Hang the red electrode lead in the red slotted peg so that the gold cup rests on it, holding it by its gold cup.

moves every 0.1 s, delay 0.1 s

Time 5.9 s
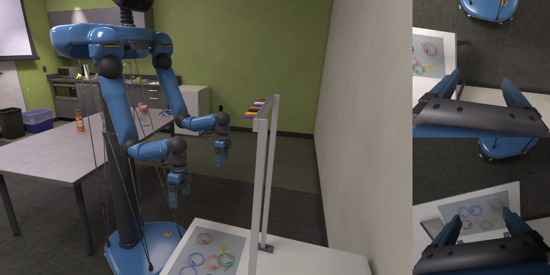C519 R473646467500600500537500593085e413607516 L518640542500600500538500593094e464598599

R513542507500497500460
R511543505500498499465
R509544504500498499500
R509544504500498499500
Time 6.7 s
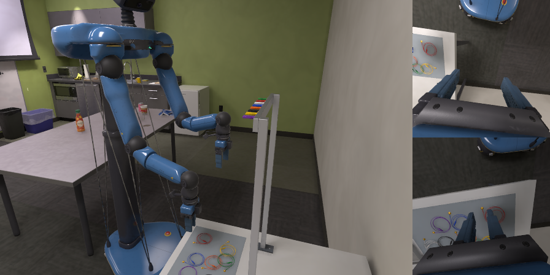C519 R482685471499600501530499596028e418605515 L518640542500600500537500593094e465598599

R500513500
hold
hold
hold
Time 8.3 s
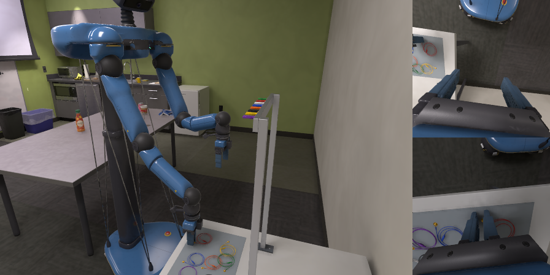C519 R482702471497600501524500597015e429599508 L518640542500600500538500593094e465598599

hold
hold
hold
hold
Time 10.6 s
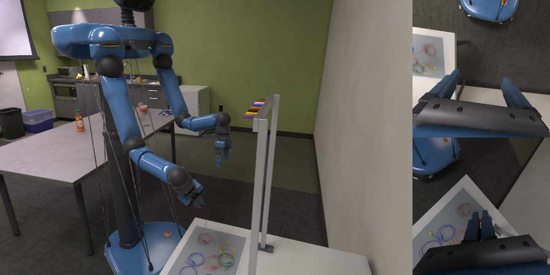C519 R493654475534580549569443545009e419602504 L518640542500600500537500593094e465598599

R503462500513514496500
R502462500513514496500
R501463500513514496500
R501463499512514496500
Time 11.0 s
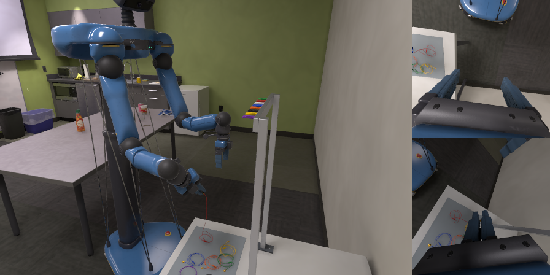C519 R494639475547569554572434521009e415603505 L518640542500600500537500593094e465598599

R501464499512514496500
R501464500512515496500
R501464499512515496500
R501465499512515496500
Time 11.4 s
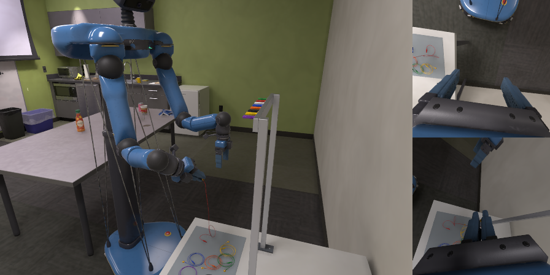C519 R495621475565555553569429489009e411605507 L518640542500600500537500593094e465598599

R501465499512514496500
R500465499513514496500
R500465499513514495500
R500465499512514495500
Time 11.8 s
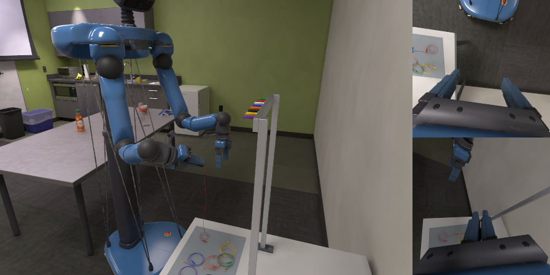C519 R495605474578542546560430461009e407607510 L518640542500600500537500593094e465598599

R500465500512514496500
R500465500512514496500
R500465500513513495500
R500464500513513495500
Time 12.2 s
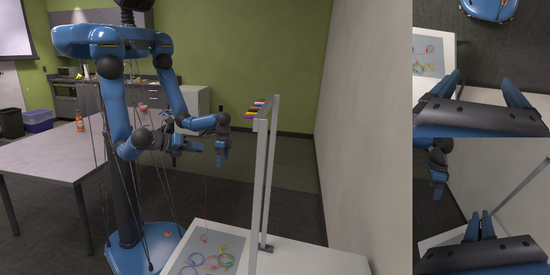C519 R495590474589529534545437437009e404608514 L518640542500600500537500593094e465598599

R500464500513513495500
R500465500513513494500
R500465499513513494500
R501464499513513495500
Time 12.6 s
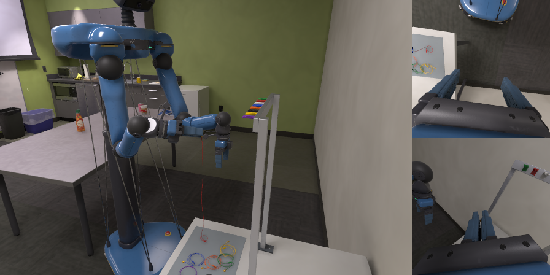C519 R495574474597516520526449418009e402609517 L518640542500600500537500593094e465598599

R502464499513513495500
R502464499512513495500
R504464498512513494500
R505464497513513494500
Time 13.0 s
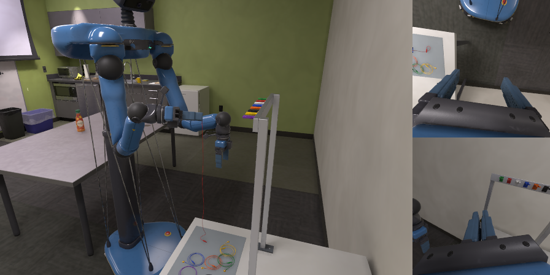C519 R495560473600508505507463407009e403609518 L518640542500600500537500593094e465598599

R507465496513513495500
R508467495512513495500
R508471494511512495500
R507476494510510496500
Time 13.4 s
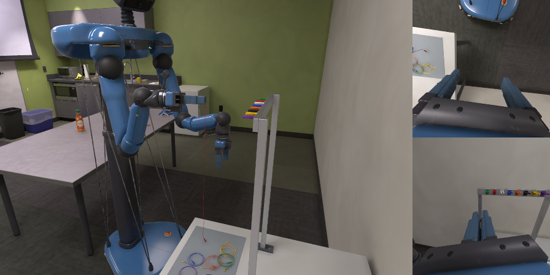C519 R498544472599502486486482403009e409607514 L518640542500600500537500593094e465598599

R505482495507508497500
R503489496505506497500
R501494498
R500498500
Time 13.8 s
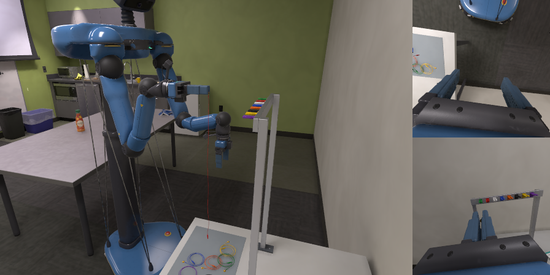C519 R501534469596499471471497404009e416605511 L518640542500600500537500593094e465598599

hold
hold
hold
hold
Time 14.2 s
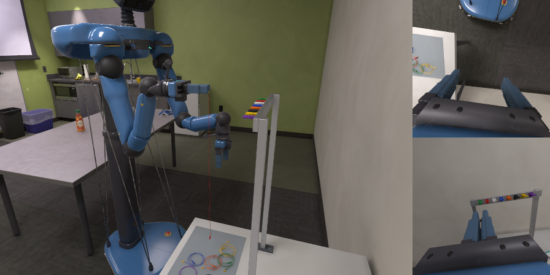C519 R501534469595498470470498405009e416605511 L518640542500600500537500593094e465598599

hold
hold
hold
hold
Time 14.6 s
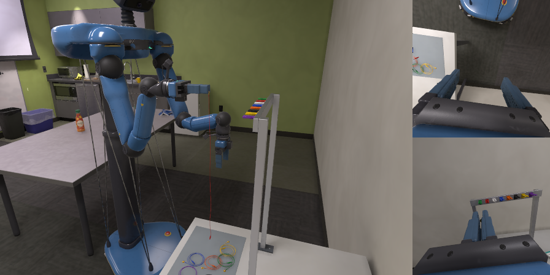C519 R501534469595498470470498405009e416605511 L518640542500600500537500593094e465598599

hold
hold
hold
hold
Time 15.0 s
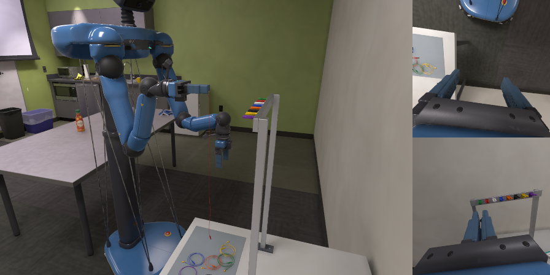C519 R501534469595498470470498405009e416605511 L518640542500600500537500593094e465598599

hold
hold
hold
hold
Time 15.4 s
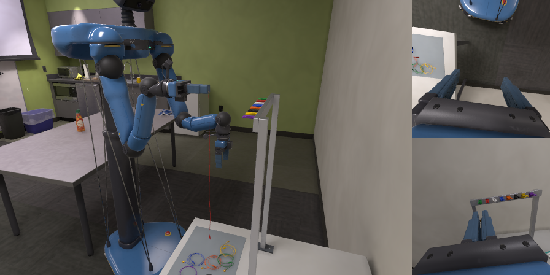C519 R501534469595498470470498405009e416605511 L518640542500600500537500593094e465598599

hold
hold
hold
hold
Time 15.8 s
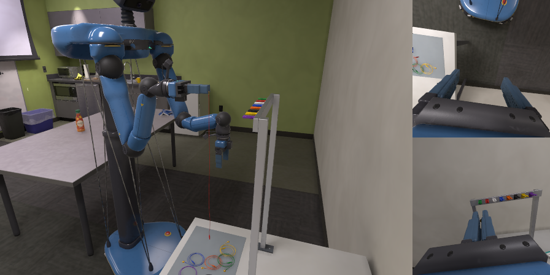C519 R501534469595498470470498405009e416605511 L518640542500600500537500593094e465598599

hold
hold
hold
hold
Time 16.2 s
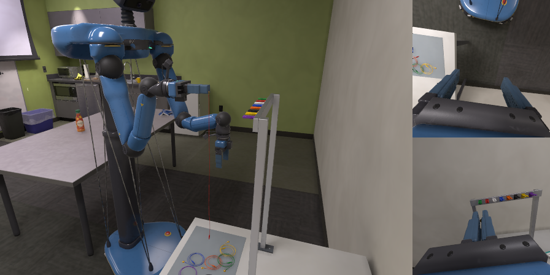C519 R501534469595498470470498405009e416605511 L518640542500600500537500593094e465598599

hold
hold
hold
hold
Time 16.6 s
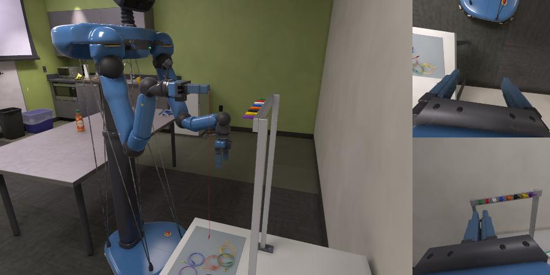C519 R501534469595498470470498405009e416605511 L518640542500600500537500593094e465598599

hold
hold
hold
hold
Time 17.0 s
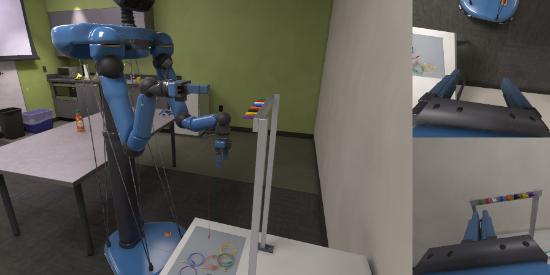C519 R501534469595498470470498405009e416605511 L518640542500600500537500593094e465598599

hold
R507499495
R516499489
R525499483501501500500
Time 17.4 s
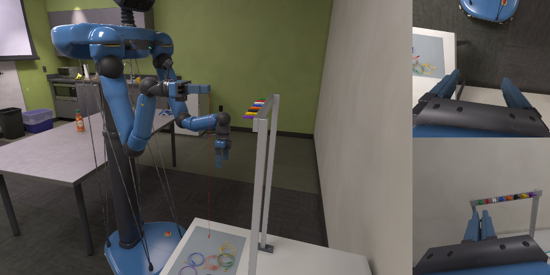C519 R502534468595498470470498405009e417605511 L518640542500600500537500593094e465598599

R531500479
R535500479501501500500
R536500480
R536499482501501501500
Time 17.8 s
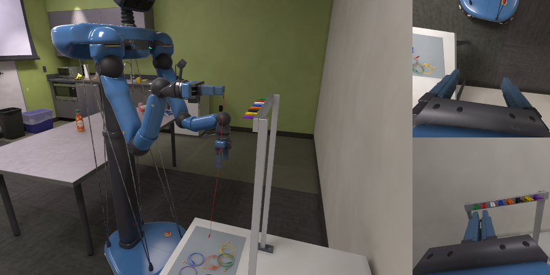C519 R516534460595499469469499405009e425600506 L518640542500600500537500593094e465598599

R535499484501502501500
R529499488
R523500491
R518499494
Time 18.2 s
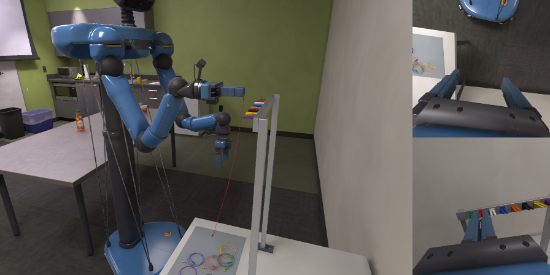C519 R531534452595500467467500405009e434595502 L518640542500600500537500593094e465598599

R514499495
R511500496
R511499496
R510500497
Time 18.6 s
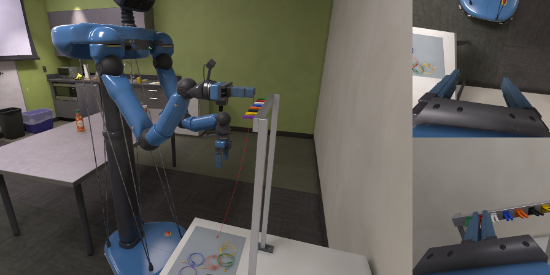C519 R538534450594500467467500406009e438592501 L518640542500600500537500593094e465598599

R509502497
R507503497500500500504
R505504498
R503505499
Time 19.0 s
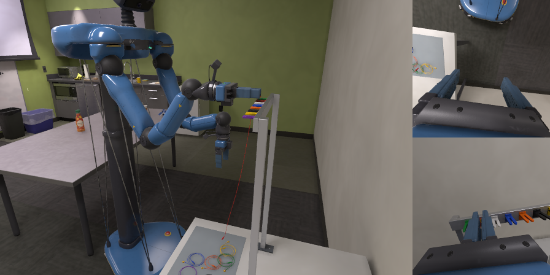C519 R542534448594500467467500406009e440590500 L518640542500600500537500593094e465598599

R501504500
R500502500
hold
hold
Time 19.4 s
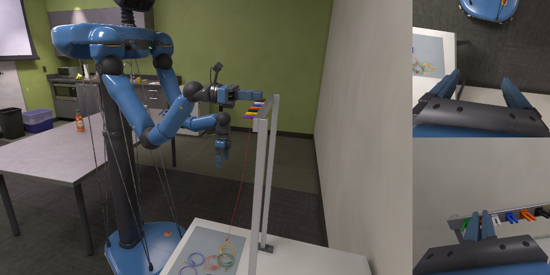C519 R543536448594500467467500406009e440591500 L518640542500600500537500593094e465598599

hold
hold
hold
hold
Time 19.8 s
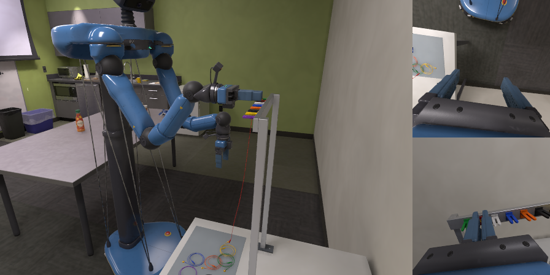C519 R543536448594500467467500406009e440591500 L518640542500600500537500593094e465598599

hold
hold
hold
hold
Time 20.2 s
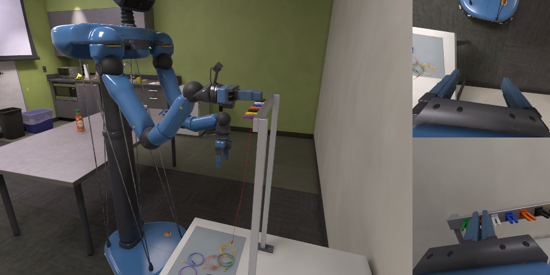C519 R543536448594500467467500406009e440591500 L518640542500600500537500593094e465598599

hold
hold
hold
hold
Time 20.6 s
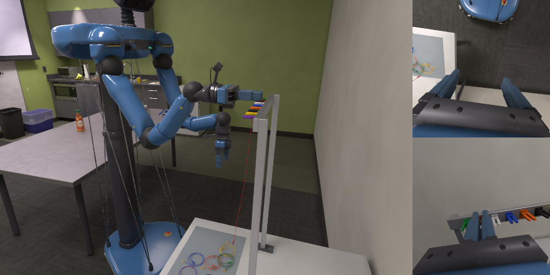C519 R543536448594500467467500406009e440591500 L518640542500600500537500593094e465598599

hold
hold
hold
hold
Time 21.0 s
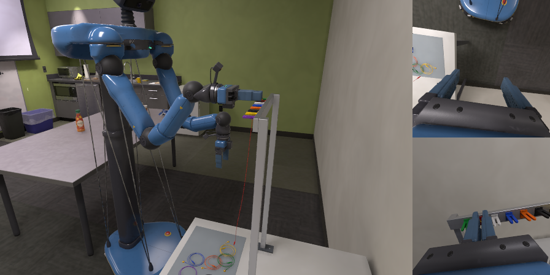C519 R543536448594500467467500406009e440591500 L518640542500600500537500593094e465598599

hold
hold
hold
hold
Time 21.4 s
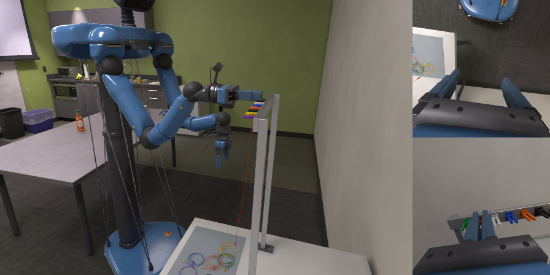C519 R543536448594500467467500406009e440591500 L518640542500600500537500593094e465598599

hold
hold
hold
hold
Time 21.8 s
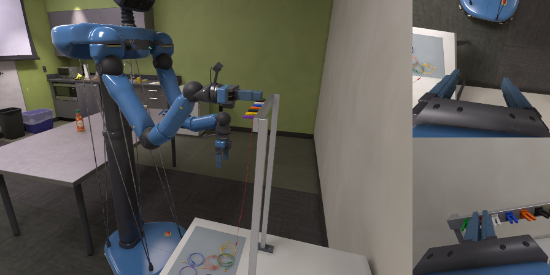C519 R543536448594500467467500406009e440591500 L518640542500600500537500593094e465598599

hold
hold
hold
hold
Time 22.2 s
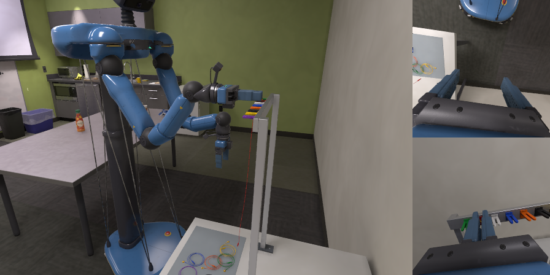C519 R543536448594500467467500406009e440591500 L518640542500600500537500593094e465598599

hold
hold
hold
hold
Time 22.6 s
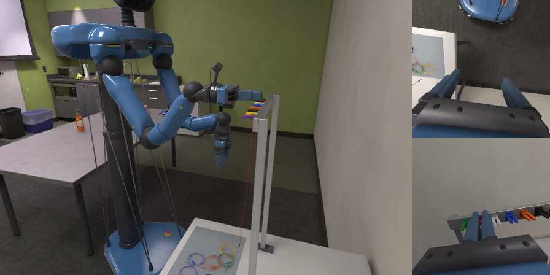C519 R543536448594500467467500406009e440591500 L518640542500600500537500593094e465598599

hold
hold
hold
hold
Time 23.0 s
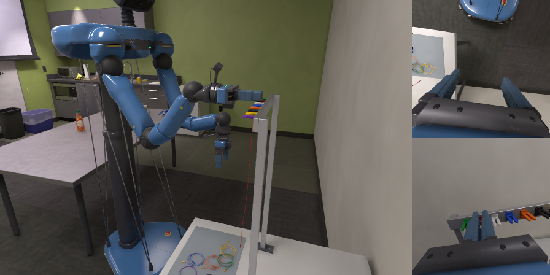C519 R543536448594500467467500406009e440591500 L518640542500600500537500593094e465598599

hold
hold
hold
hold
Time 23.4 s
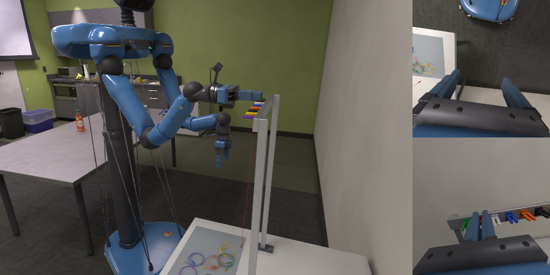C519 R543536448594500467467500406009e440591500 L518640542500600500537500593094e465598599

hold
hold
hold
hold
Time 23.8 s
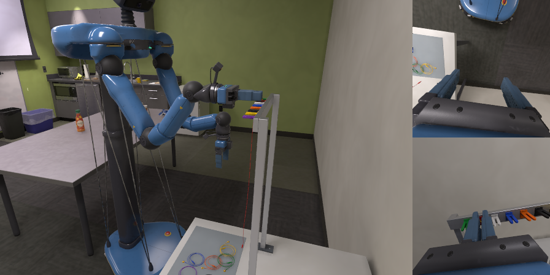C519 R543536448594500467467500406009e440591500 L518640542500600500537500593094e465598599

hold
hold
hold
hold
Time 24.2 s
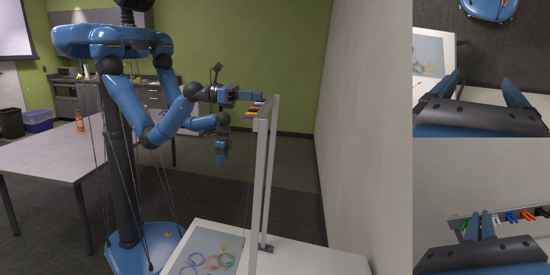C519 R543536448594500467467500406009e440591500 L518640542500600500537500593094e465598599

hold
hold
R500500501
R500500502
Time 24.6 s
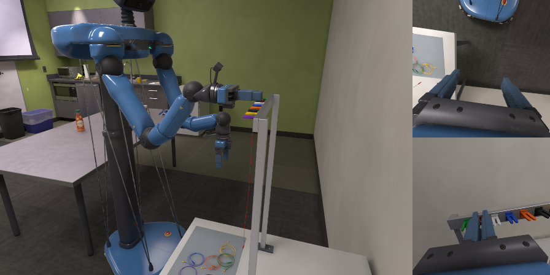C519 R543536448594500467467500406009e440591500 L518640542500600500537500593094e465598599

R500500503500500500512
hold
hold
hold
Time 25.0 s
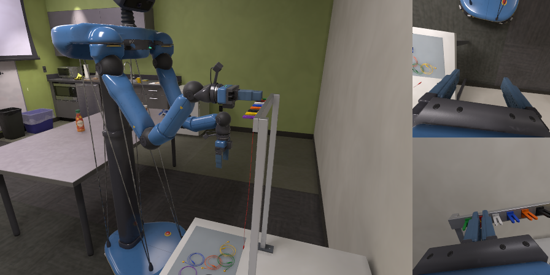C519 R543536449594500467467500406009e440591501 L518640542500600500537500593094e465598599

hold
hold
hold
R495498502
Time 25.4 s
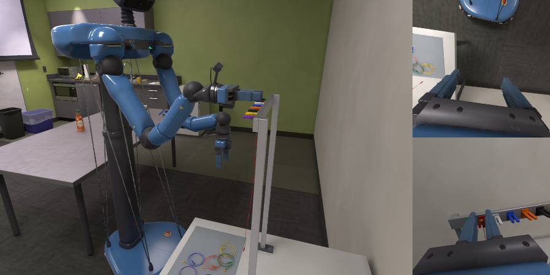C519 R543536449594500467467500406021e440591501 L518640542500600500537500593094e465598599

R488497505500500500535
R479497507
R473497510500500500540
R469496512500500500540
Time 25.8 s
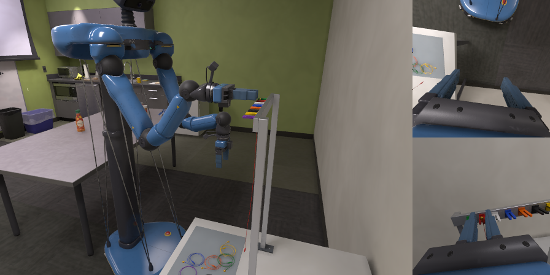C519 R540536450594500467467500406021e437593501 L518640542500600500537500593094e465598599

R468497512500500500540
R473498510500500500540
R480499507500500500536
R490500504
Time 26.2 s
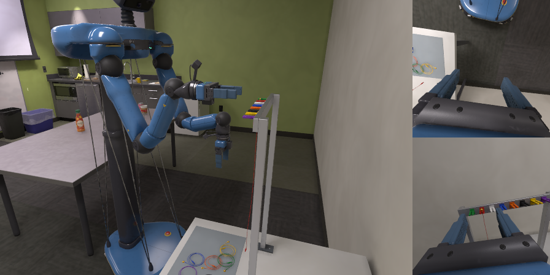C519 R526534455594500467467500406065e430597504 L518640542500600500538500593094e465598599

hold
R500500500
hold
hold
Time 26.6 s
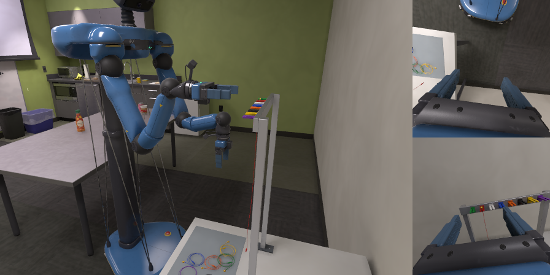C519 R522534456594500467467500406094e429598505 L518640542500600500537500593094e465598599

hold
hold
hold
hold
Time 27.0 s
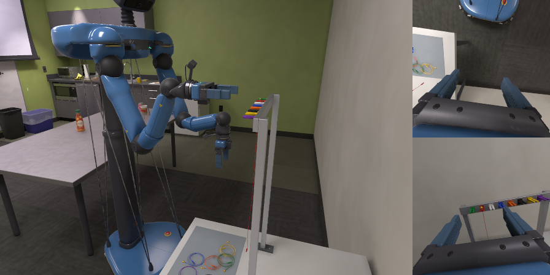C519 R522534456594500467467500406094e429598505 L518640542500600500537500593094e465598599

hold
hold
hold
hold
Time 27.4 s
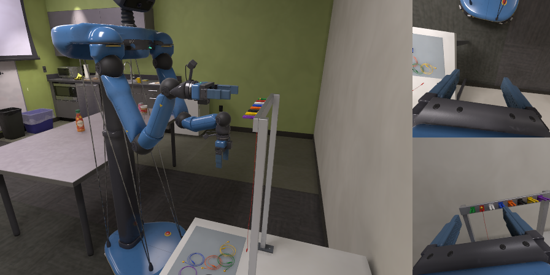C519 R522534456594500467467500406094e429598505 L518640542500600500537500593094e465598599

hold
hold
hold
hold
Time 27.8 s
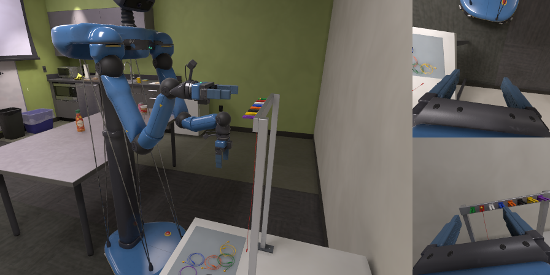C519 R522534456594500467467500406094e429598505 L518640542500600500537500593094e465598599

done
